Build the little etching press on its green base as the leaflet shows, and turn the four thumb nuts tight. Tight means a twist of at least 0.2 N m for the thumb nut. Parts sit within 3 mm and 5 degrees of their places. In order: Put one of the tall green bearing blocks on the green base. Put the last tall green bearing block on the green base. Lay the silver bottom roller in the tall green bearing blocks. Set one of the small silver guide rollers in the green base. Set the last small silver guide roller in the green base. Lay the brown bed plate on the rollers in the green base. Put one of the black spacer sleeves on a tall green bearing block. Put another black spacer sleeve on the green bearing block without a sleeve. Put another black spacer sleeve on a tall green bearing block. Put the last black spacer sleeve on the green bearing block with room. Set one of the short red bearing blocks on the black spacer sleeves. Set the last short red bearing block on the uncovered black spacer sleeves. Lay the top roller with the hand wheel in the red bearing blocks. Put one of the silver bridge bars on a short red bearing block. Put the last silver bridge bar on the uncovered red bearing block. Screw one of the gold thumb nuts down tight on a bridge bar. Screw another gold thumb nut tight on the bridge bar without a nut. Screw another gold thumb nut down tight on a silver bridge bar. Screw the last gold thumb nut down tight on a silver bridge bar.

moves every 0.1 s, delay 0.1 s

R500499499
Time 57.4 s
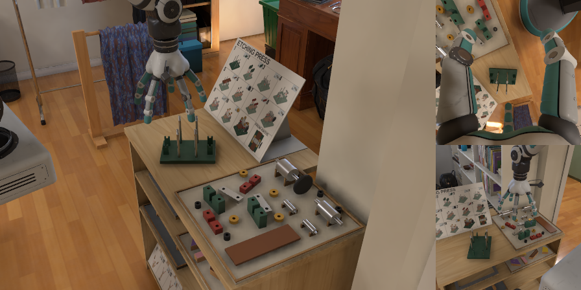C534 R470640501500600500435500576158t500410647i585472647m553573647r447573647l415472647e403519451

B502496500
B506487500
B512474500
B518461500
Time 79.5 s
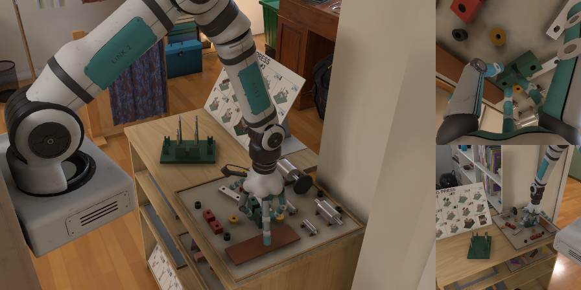C534 R529704468500600500594500535035t500475647i613464629m515521647r485520647l390464632e489550447

Rt500505500m497496500r503496500
Rt500505500m497496500r503496500
Rt500505500m497495500r503495500
Rt500500499m496495500r504495500
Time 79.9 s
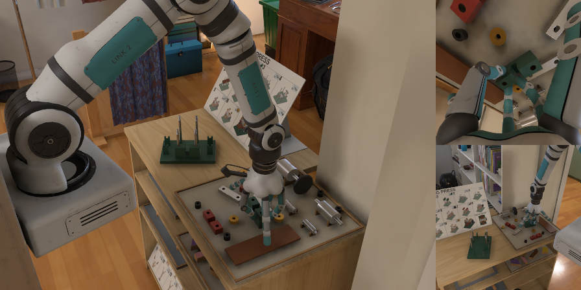C534 R529704468500600500594500535024t500480647i613464629m512517647r488516647l390464632e489550447

Rt500502499m499498499r501498499
Rt500511494i498500502m495493494r505492494l499500499
Rt500521488i496501503m491487490r509487490l502501502
Rt500525484i494502505m488483487r512483487l505502504
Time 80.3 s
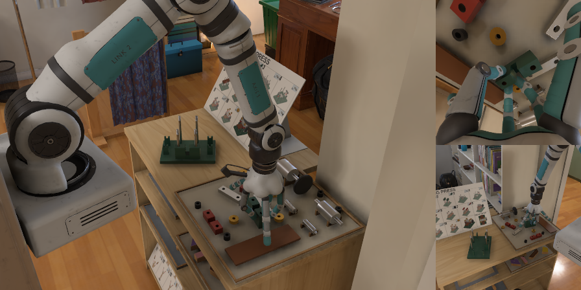C534 R529704468500600500594500535021t500480647i612464629m510515647r490515647l390464632e489550447

R500495499i494502505m491483489r510483488l506502505
R500489499i494502505l506502505
R497481503500501500500i494502505r507482489l506502505
R492475510500503500500i494502504m493482489
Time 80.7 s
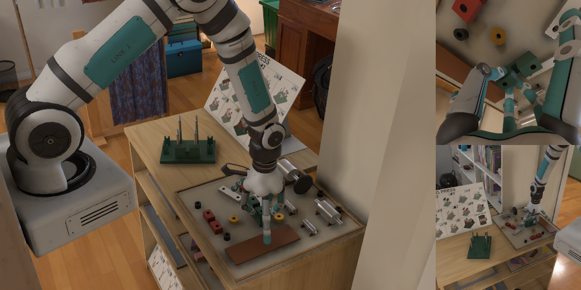C534 R529701468500600500594500535017t500482646i605466635m508514645r493514645l396467637e487547446

R486472521500508500500i494502504r506482489
R479474533500515500500i494502504m494482489
R474478541501522499500i493502504
R471482544501527499500i493502504m495482489r505482489
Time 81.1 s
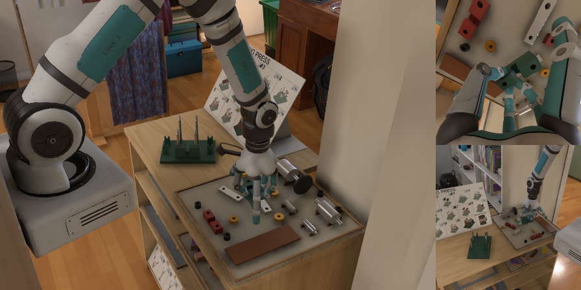C534 R524692477500600500597500524017t500482646i599468640m508514645r492514645l400468640e480542449

R471483544501529499500i493502504
R471484544501530499500
R472484544501530499500
R472485544502530499500i498501501m496481490r504481490
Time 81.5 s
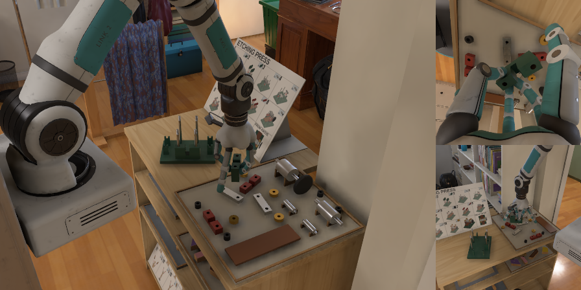C534 R512685496503600499598497482017t500482646i591470644m508514645r492514645l400468640e469538456

R472484544502530499500
R471484544502530499500
R471484544502530499500
R472484544502530499500m497481490r503481490
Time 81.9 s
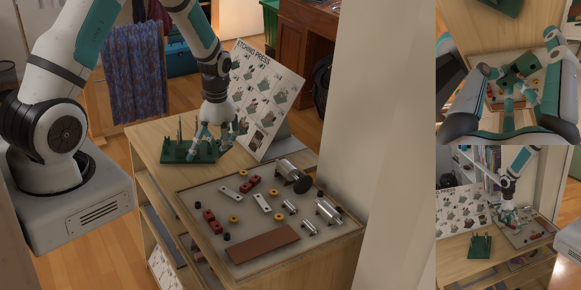C534 R500679516505600499581496442017t500482646i590471645m508514645r492514645l400468640e460537463

R472484544502530499500
R472484544503530500500
R471484544503530499500r502481490
R471484544502530499500
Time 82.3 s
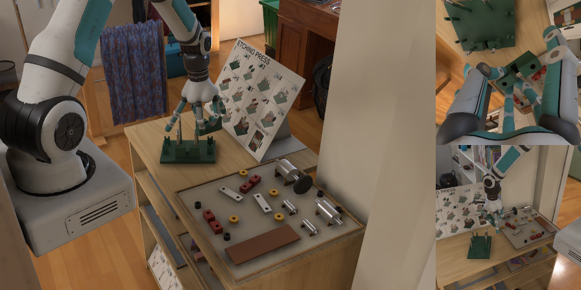C534 R488673535506600499548497413017t500482646i589471645m508514645r492514645l400468640e452539469

R471486543502528499500
R473488542502524499500m498481490r501481490
R476494537502517499500
R481502529502510500500
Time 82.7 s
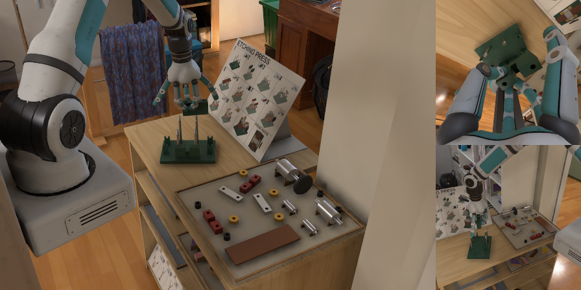C534 R476667554508600499510498400017t500482646i589471645m508514645r492513645l400468640e446544477

R488511517
R495516507501501500500t500524484m499481490r500481490
R499515500
hold
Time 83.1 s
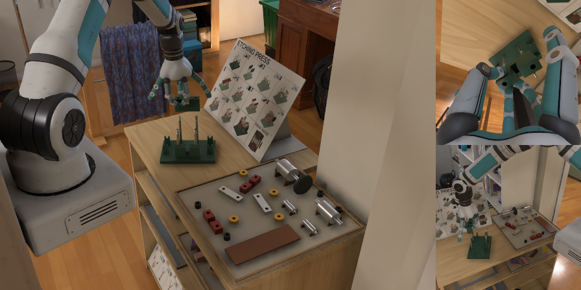C534 R470671563508600499501499400017t500482646i589471645m508513645r491513645l400468640e444550483

R500500498m500481490r500481491
hold
hold
Rm501481491r499481491
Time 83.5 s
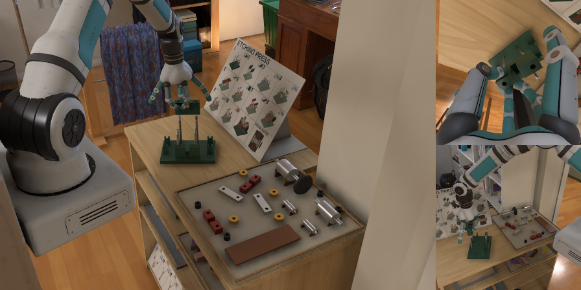C534 R470673563508600500501500400017t500482646i589471645m509513645r491513645l400468640e444551483

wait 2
R500499498501500501500
R500500498502500502500
R500501498503500502500t500525484m502481491r498481491
R500502498
